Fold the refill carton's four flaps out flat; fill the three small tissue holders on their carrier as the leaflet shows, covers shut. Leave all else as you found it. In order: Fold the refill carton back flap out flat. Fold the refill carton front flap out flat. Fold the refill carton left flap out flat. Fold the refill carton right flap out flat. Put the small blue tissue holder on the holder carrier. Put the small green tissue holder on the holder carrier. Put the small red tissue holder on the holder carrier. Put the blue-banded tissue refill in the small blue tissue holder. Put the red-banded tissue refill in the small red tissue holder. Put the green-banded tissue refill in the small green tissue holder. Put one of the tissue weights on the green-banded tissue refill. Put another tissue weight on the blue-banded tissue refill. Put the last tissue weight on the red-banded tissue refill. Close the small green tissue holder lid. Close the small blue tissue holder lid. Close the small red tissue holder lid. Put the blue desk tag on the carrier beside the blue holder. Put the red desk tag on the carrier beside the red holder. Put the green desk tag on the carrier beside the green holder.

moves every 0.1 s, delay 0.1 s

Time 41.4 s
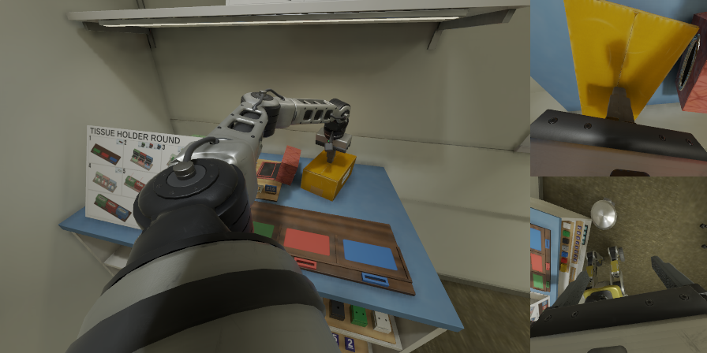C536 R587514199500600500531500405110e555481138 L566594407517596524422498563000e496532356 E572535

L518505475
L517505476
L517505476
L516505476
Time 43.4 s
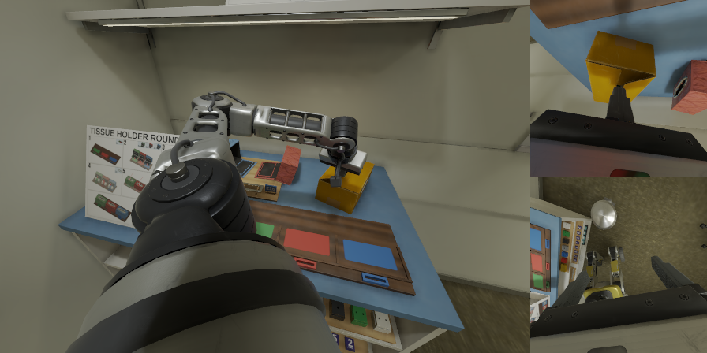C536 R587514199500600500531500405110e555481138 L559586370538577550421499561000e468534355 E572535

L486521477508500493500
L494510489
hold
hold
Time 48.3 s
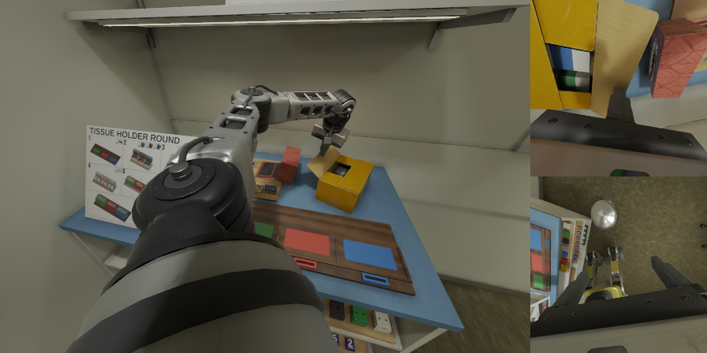C536 R587514199500600500531500405110e555481138 L554589410503595532420483558000e489532357 E572535

L498526501493501493500
L503526498494502493500
L507524495495501494500
L511522492497501496500
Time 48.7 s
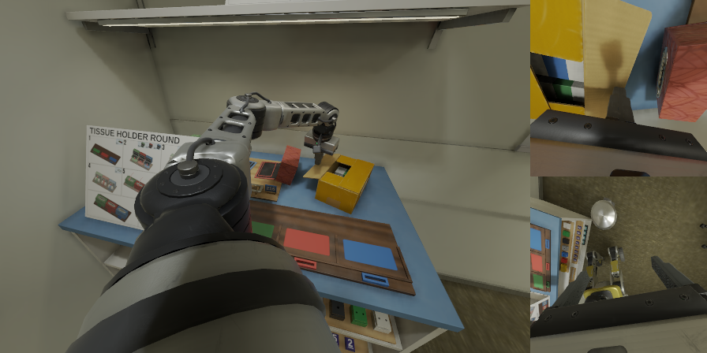C536 R587514199500600500531500405110e555481138 L554600410513596523420497560000e489535357 E572535

L513516490498501498500
L508492494499500499500
L503467498
L500455500
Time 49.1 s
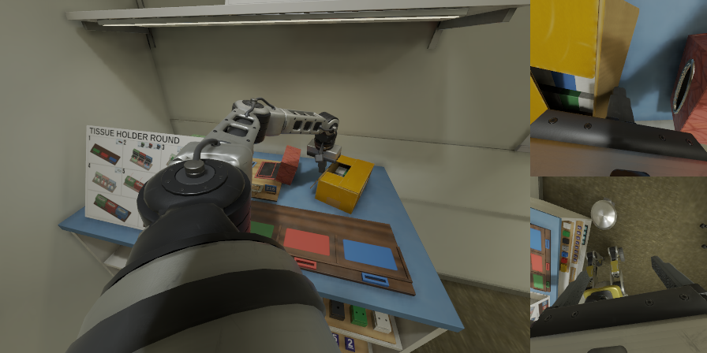C536 R587514199500600500531500405110e555481138 L558601407516597520420501560000e489534356 E572535

Re500500500 L500458500e496486500
L500475500
hold
hold
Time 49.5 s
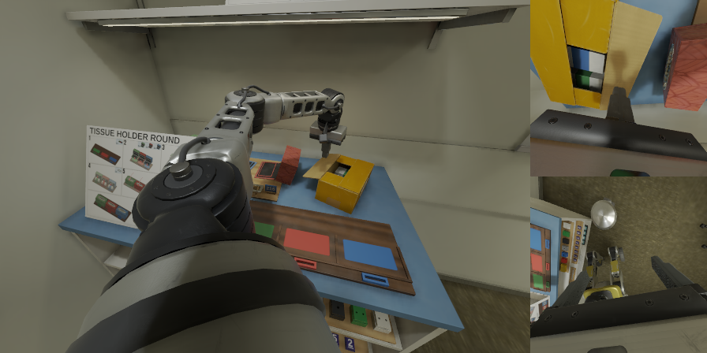C536 R587514199500600500531500405110e555481138 L558587407516597520420501560000e488531357 E572535

hold
hold
hold
L500500500
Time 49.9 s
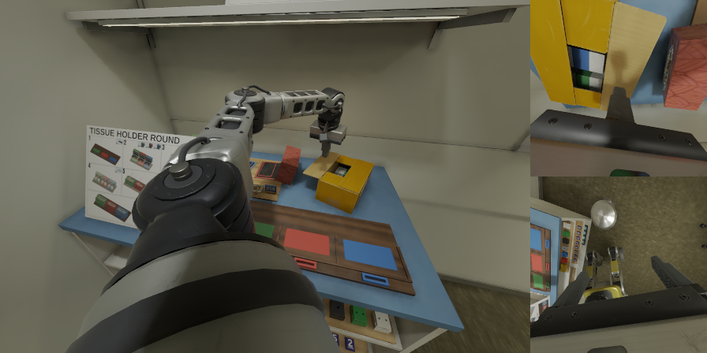C536 R587514199500600500531500405110e555481138 L558587407516597520420501560000e489531357 E572535

hold
hold
hold
hold
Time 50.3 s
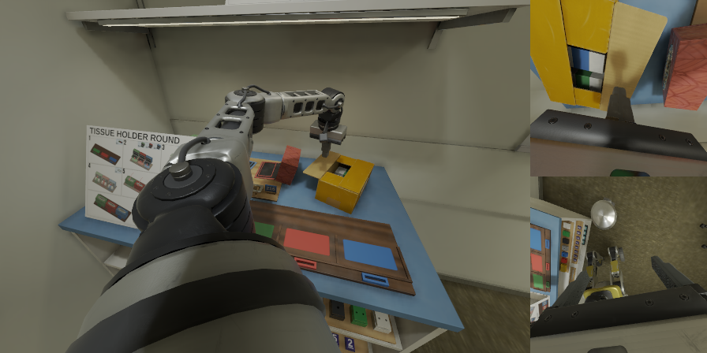C536 R587514199500600500531500405110e555481138 L558587407516597520420501560000e489531357 E572535

B501500498
B505500487
B513500470
L502500499 B520499454
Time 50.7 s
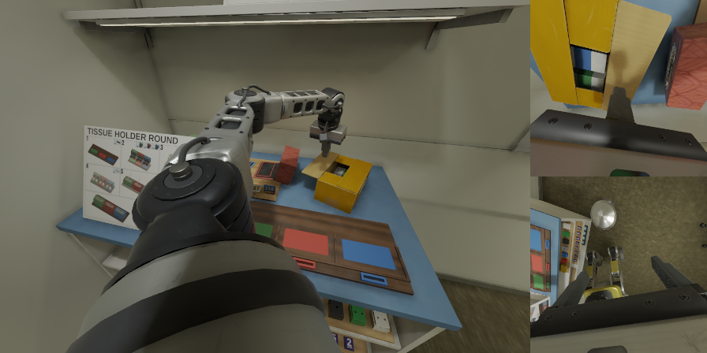C536 R587513199500600500531500405110e555481137 L558587407516597520420501560000e492531357 E572535

R502501499 L503500499 B523499447
L502500499 B521499449
B516499461
B508500480
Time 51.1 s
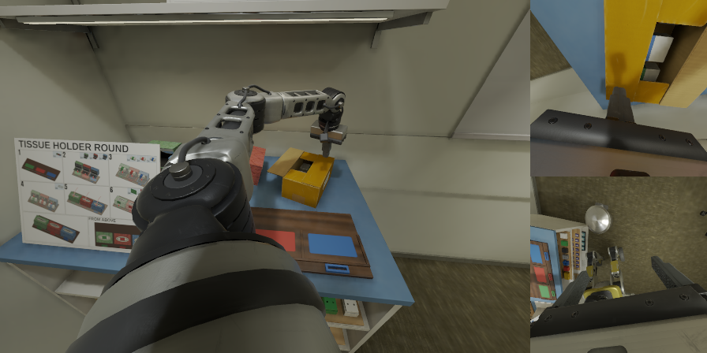C536 R587514199500600500531500405110e554481137 L558587407516597520420501561000e491531357 E572535

L497500501 B502500490
R498499502 B499500482
R499500500 B499500465
L503499498 B500500449
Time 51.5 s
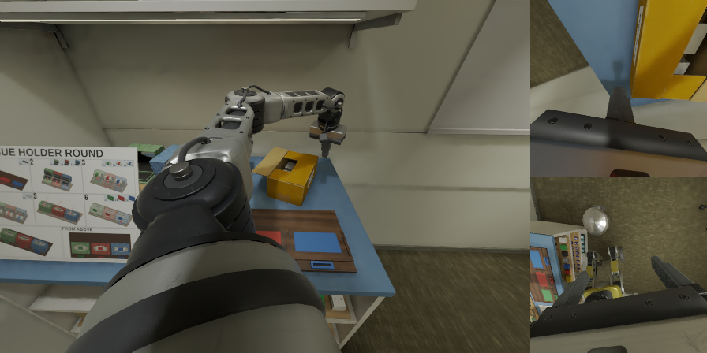C536 R587513199500600500531500405110e553481137 L558587407516597520420501560000e491531356 E572535

B500500439
L501500500 B500500434
L500500500 B500500434
B501500439
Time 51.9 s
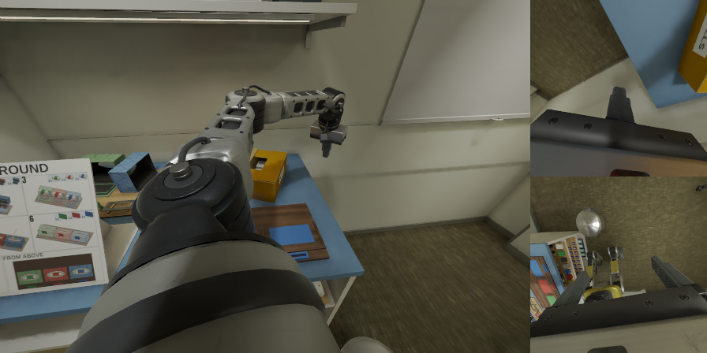C536 R586514199500600500531500405110e552481136 L558587407516597520420501561000e492531357 E572535

L500500500 B500500448
B500500462
L499500501 B500500479
L498500501
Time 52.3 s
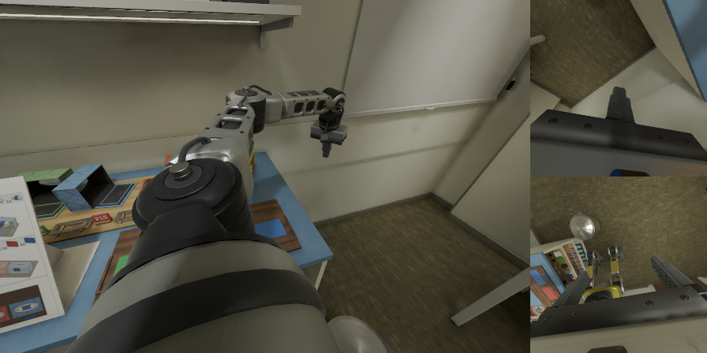C536 R586514199500600500531500405110e554481138 L558587407516597520420500560000e490531357 E572535

R501500502 L498501501
hold
R500500500
hold
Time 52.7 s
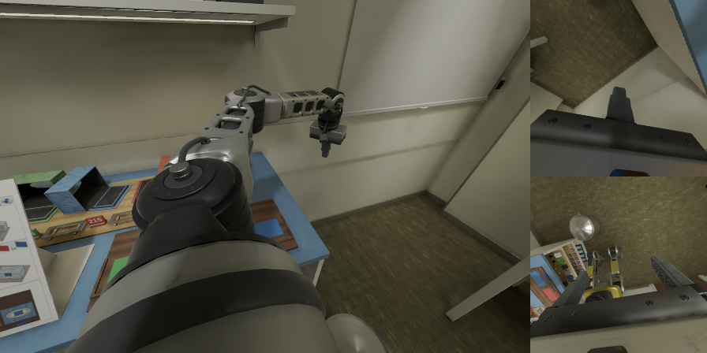C536 R587514199500600500531500405110e555481138 L558587407516597520420501560000e488531357 E572535

hold
hold
L480498498496488500500
L460497496492477500500
L451496496490473499500
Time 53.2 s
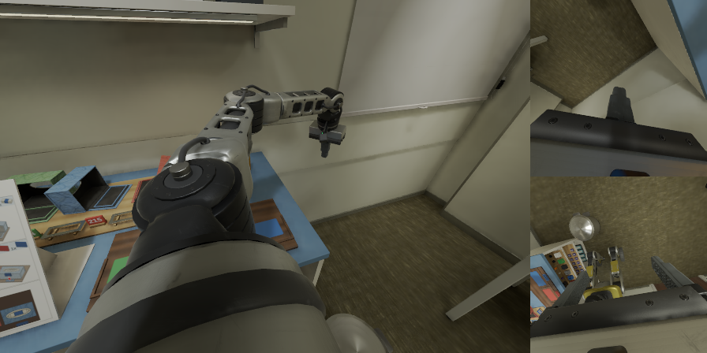C536 R587514199500600500531500405110e555481138 L552586407514597518414503550000e482531357 E572535

L452496496489473499500
L454497496489472499500
L454498496490472498500
L454499496491473497500
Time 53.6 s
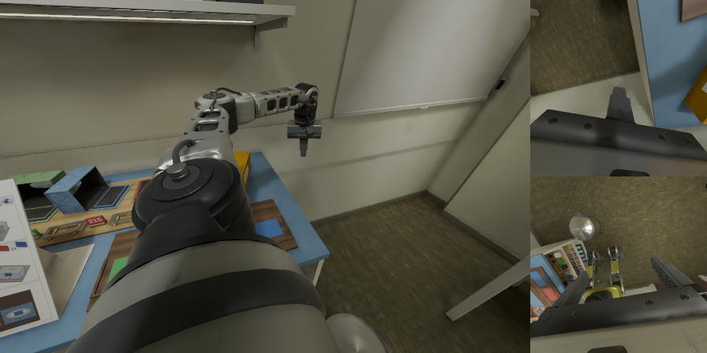C536 R587514199500600500531500405110e555481138 L531585405510599508401510510000e467533355 E572535

L454499495491473495500
L455500496491473495500
L455500496491473495500e468510485
L456500497493473493500
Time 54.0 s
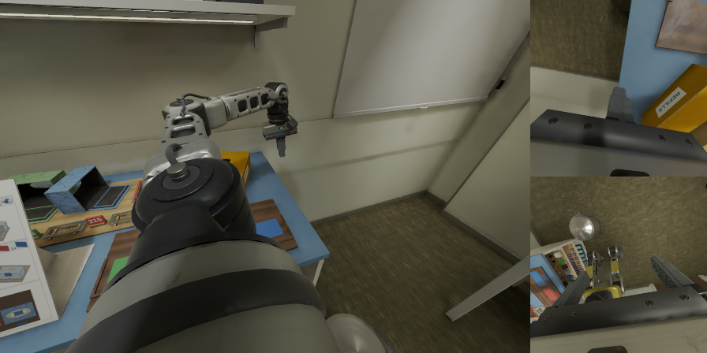C536 R587514199500600500531500405110e555481138 L511585403516599500407515468000e452536349 E572535

L457500497494473492500
L456500498495473492500
L456501498495473491500
L456504499496473491500e470514472
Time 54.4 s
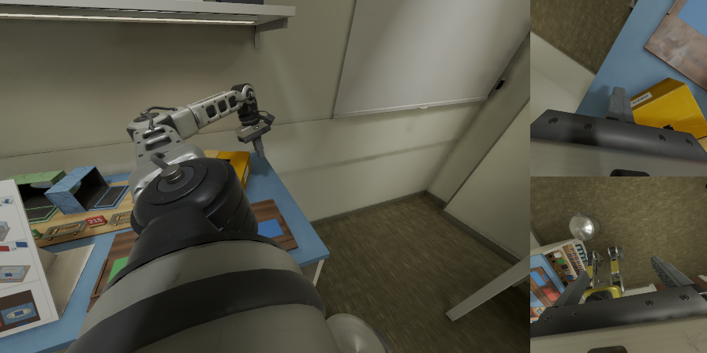C536 R587514199500600500531500405110e555481138 L492585402528596500430521431000e437541340 E572535

L456505499498473491500e472517470
L456508500499473490500e475517470
L456510500500473490500e477516468
L455511500500473490500e480516467
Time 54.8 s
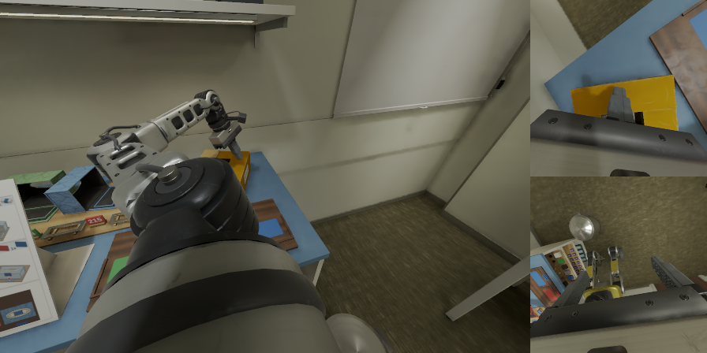C536 R587514199500600500531500405110e555481138 L472587402540591512468526409000e426548326 E572535

L458511500500475491500e485515471
L474507500500484494500
hold
L500500501
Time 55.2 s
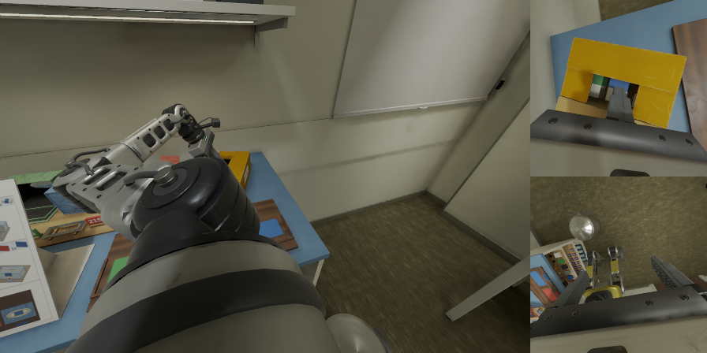C536 R587514199500600500531500405110e555481138 L458591402545586524499528404000e422552318 E572535

hold
L501503501
L508517505500500501500
L515531509501501501500
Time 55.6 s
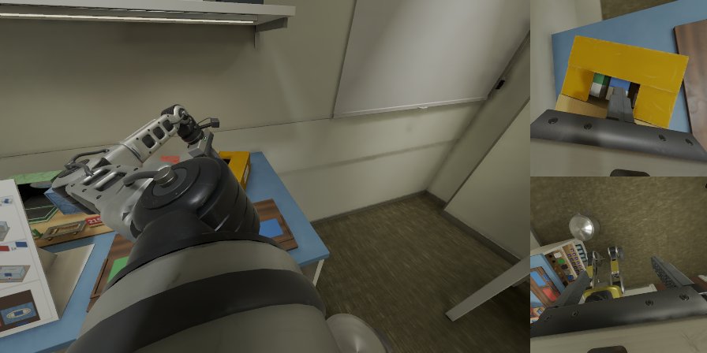C536 R587514199500600500531500405110e555481138 L459592403545586524499528404000e422553319 E572535

L513526508
L507511504
L505492501
L506478500e500495503
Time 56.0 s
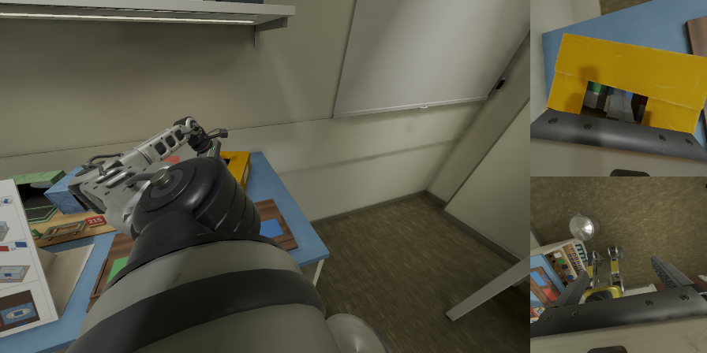C536 R587514199500600500531500405110e555481138 L463601405544586525498528404000e424554321 E572535

L508472500
L511471500
L516474499
L519478498
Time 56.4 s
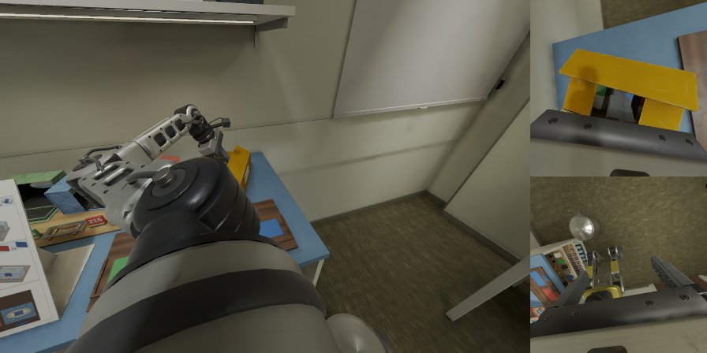C536 R587514199500600500531500405110e555481138 L468589405544586525498529404000e424550323 E572535

L523482498500499503500
L525487498500499506500e505491510
L527493498501499508500e507492512
L527498498501499508500
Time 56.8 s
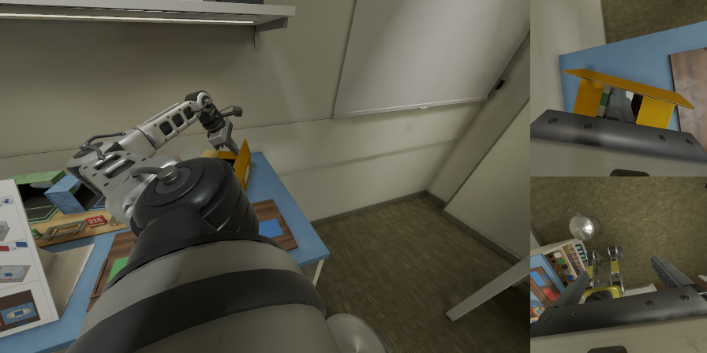C536 R587514199500600500531500405110e555481138 L478582404538589525497529404000e426546327 E572535

L527504498501498509500
L526510498501498509500
L523516498501499509500
L519520498501499509500
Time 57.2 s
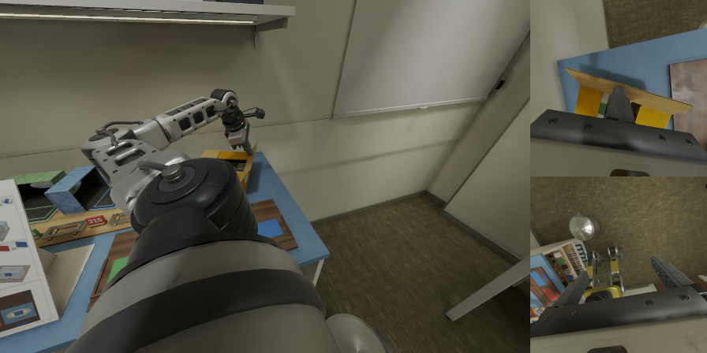C536 R587514199500600500531500405110e555481138 L489584403525593528495530405000e431541333 E572535

L513524499501498509500e512498512
L508527499501499510500
L501529500501499510500
L494529500501498509500
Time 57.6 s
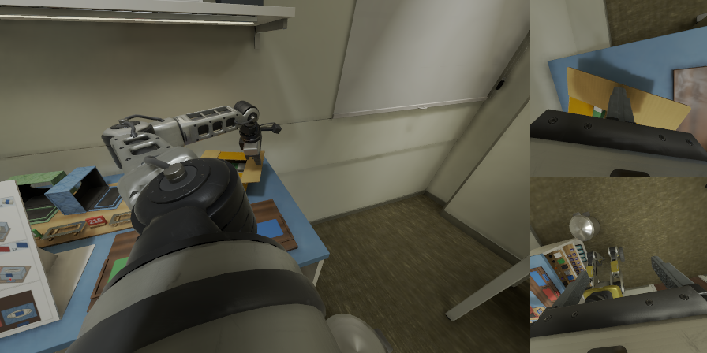C536 R587514199500600500531500405110e555481138 L494596403511595530492530405000e436540338 E572535

L486526501501499507500
L483522501
L488513501500500501500
hold
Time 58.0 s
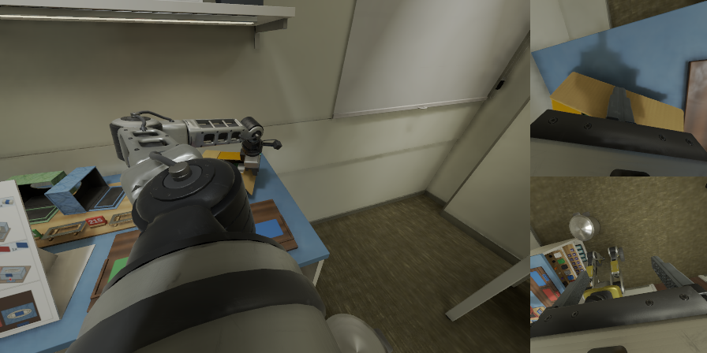C536 R587514199500600500531500405110e555481138 L489607403502595531491531405000e436539338 E572535

hold
L500500500
hold
L500497500e499503499
L500481500e497504497
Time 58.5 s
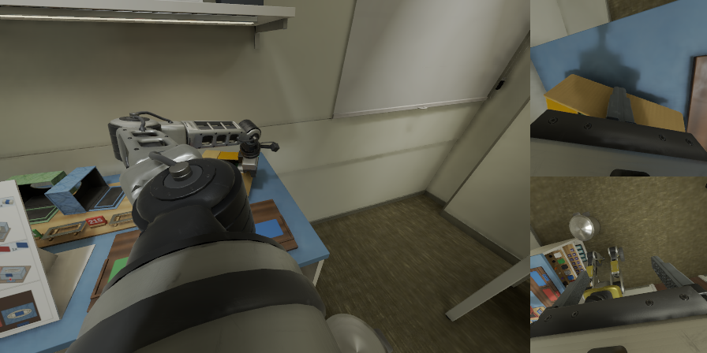C536 R587514199500600500531500405110e555481138 L488607403502595531491531405000e435539338 E572535

L500464500
L500456500
L499459500500498501500
L494476500499488503500
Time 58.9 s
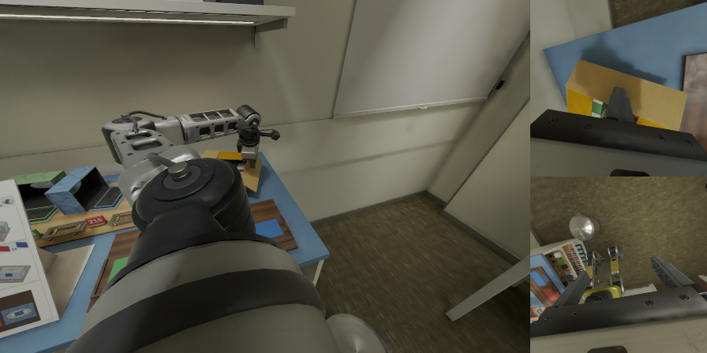C536 R587514199500600500531500405110e555481138 L488591403502595531492531405000e434538337 E572535

L489495501499478506500e510498509
L486503501499474507500e511498510
L486504500499473507500e511498509
L486503499498473507500
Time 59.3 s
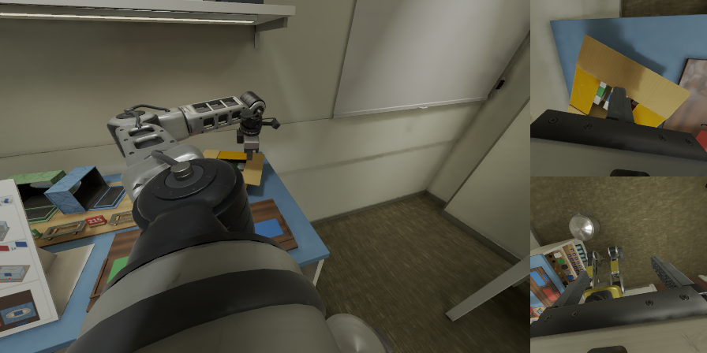C536 R587513199500600500531500405110e555481138 L483587403485595527519530407000e438536341 E572535

L487503499497473507500
L487503498496473507500
L487503497495473506500
L488503497495474505500
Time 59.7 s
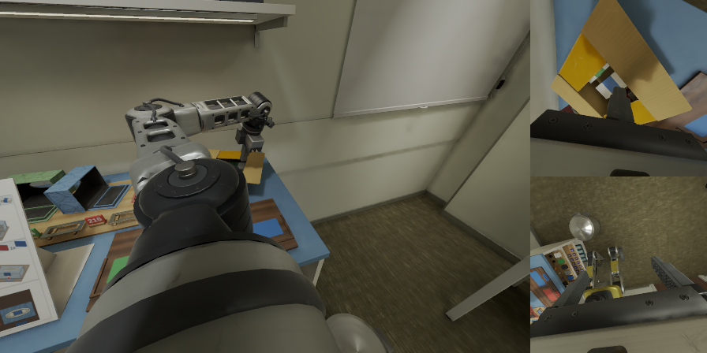C536 R587513199500600500531500405110e555481138 L478589403467594512553529420000e445534346 E572535

L488503498495474506500
L489503497495473505500
L490503497494473504500
L490503497493474503500
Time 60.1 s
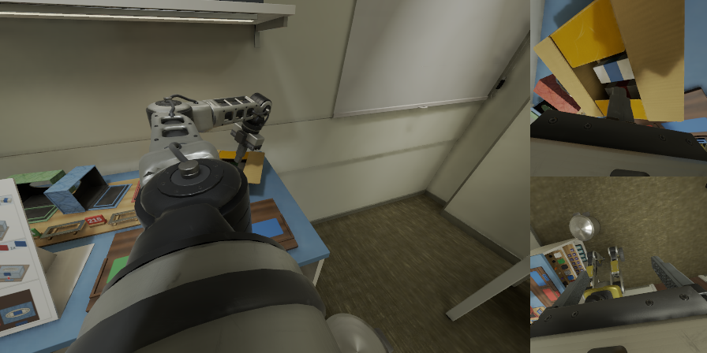C536 R587513199500600500531500405110e555481138 L473590402460591489579529445000e453534350 E572535

L491503497493474502500
L491502497494474502500
L492502497494475502500
L495501498496485501500
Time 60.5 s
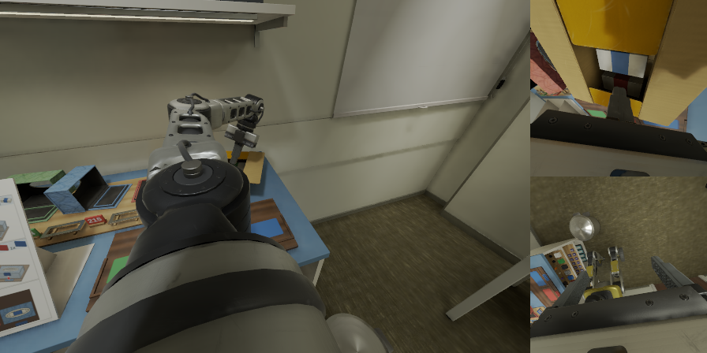C536 R587513199500600500531500405110e555481138 L468591400466587465593528477000e462534353 E572535

L499500500499495501500
hold
hold
L497510496
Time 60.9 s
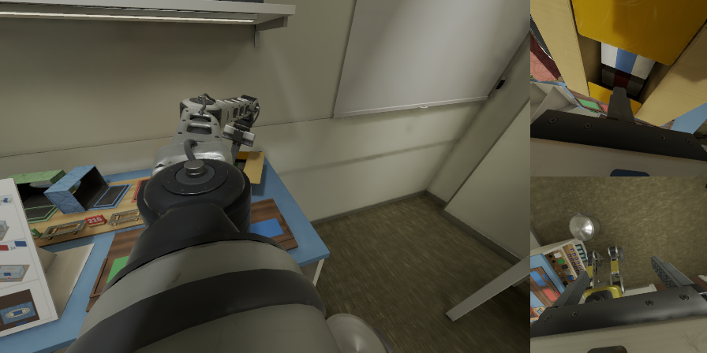C536 R587513199500600500531500405110e555481138 L468591400468586460595528485000e464534354 E572535

L494519491501500499500
L493522490
L493520491
L495515493
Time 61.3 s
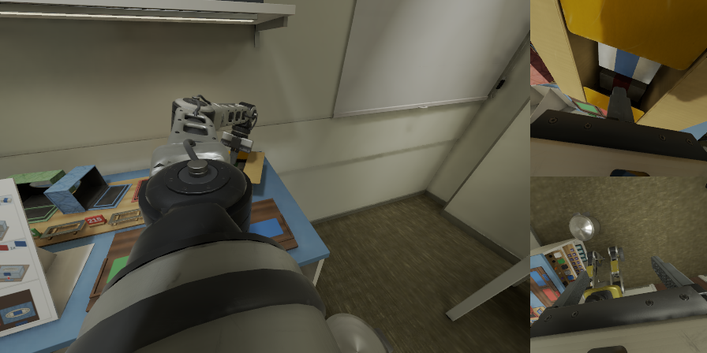C536 R587513199500600500531500405110e555481138 L466599397469586461595528486000e459534352 E572535

L497507495
L497491496
Re500499500 L498477495e485501494
L499471492e483502493
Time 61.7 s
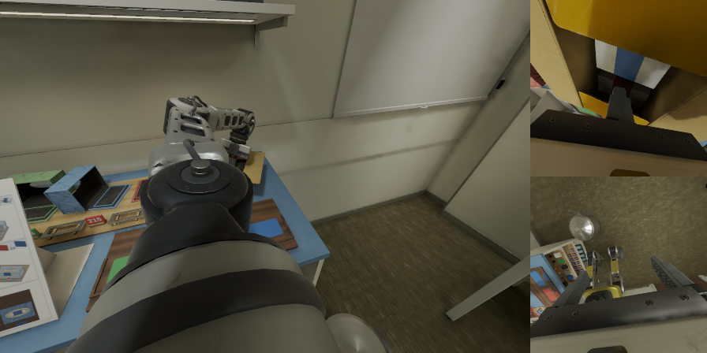C536 R587513199500600500531500405110e555481138 L464599394469586461595528486000e454534350 E572535

L500472489e482498492
L499475485e482494491
Re500499499 L498477481e481490489
L498482477502500500500e478487486
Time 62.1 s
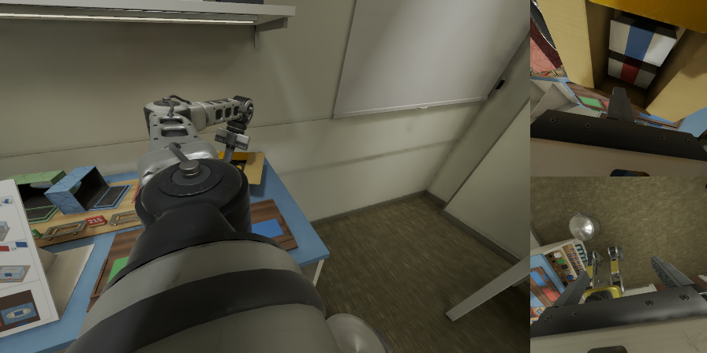C536 R587514199500600500531500405110e555481138 L463588389469587461595528486000e446533346 E572535

L498487475505501500500e474483481
L498492474507501500500e474479478
L498497473508501500500e476478477
L498504473509501500500e479476476
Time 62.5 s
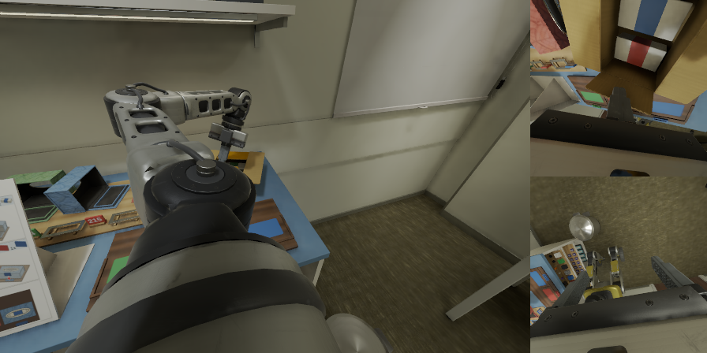C536 R587513199500600500531500405110e555481138 L462582378468590469595529487000e435524337 E572535

L499510474509501499500e484476478
L499515477508502499500
L499520480508502499500
L499525486509501499500
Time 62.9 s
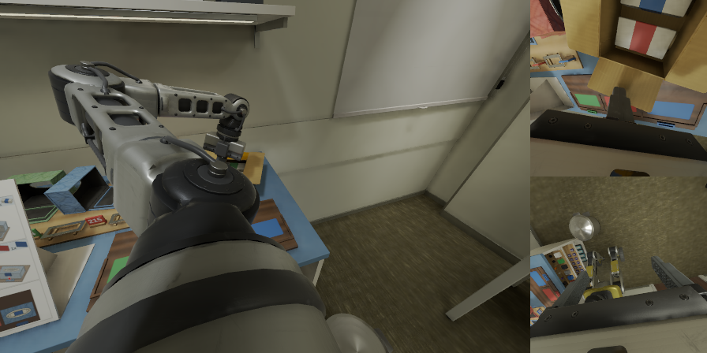C536 R587514199500600500531500405110e555481138 L462587367468593483595530488000e428517328 E572535

L499527492510501499500
L500529499510502499500
L500529506510502500500
L501526513507501500500e505508509
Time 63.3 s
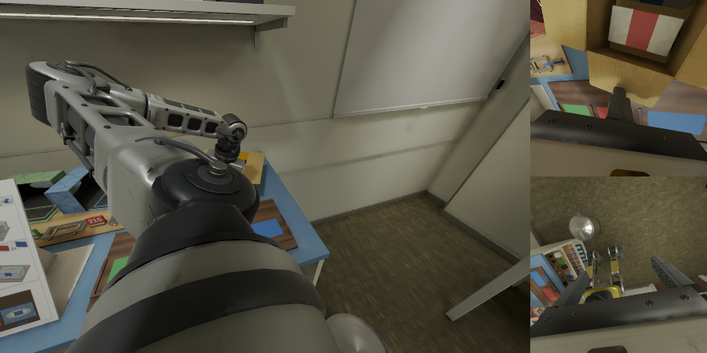C536 R587514199500600500531500405110e555481138 L462600365469595498595531491000e427517327 E572535

L502522517e505511511
L501513512501500499500e505507508
hold
hold
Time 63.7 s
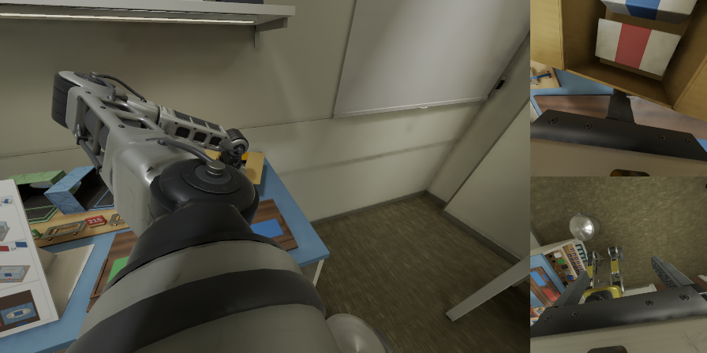C536 R587514199500600500531500405110e555481138 L462607370469595502595531492000e429520330 E572535

L500500500
hold
hold
hold
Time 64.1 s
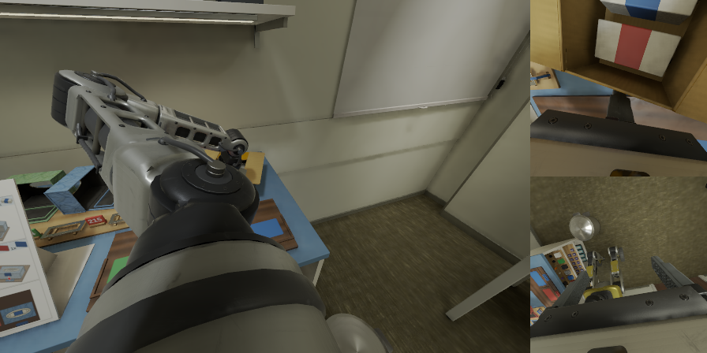C536 R587514199500600500531500405110e555481138 L462607370470595502595531492000e429520330 E572535

L500481500
L500462500
L500455500e491492486
L500459504502500499500e493494488
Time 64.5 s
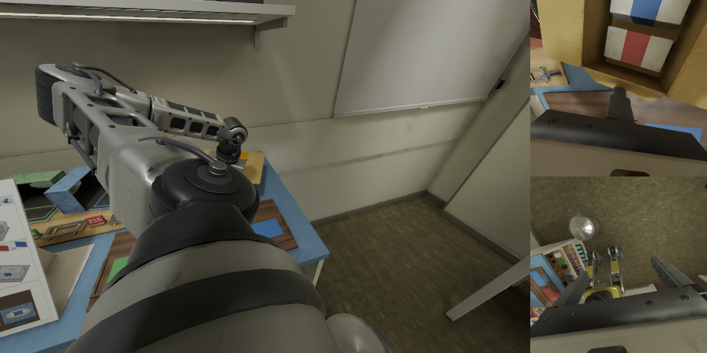C536 R587514199500600500531500405110e555481138 L462594370470595503595531492000e426517326 E572535

L502477525510502494500e493502491
L503496548518503489500e493510494
L504504559521503486500e494516497
L504504561523504485500
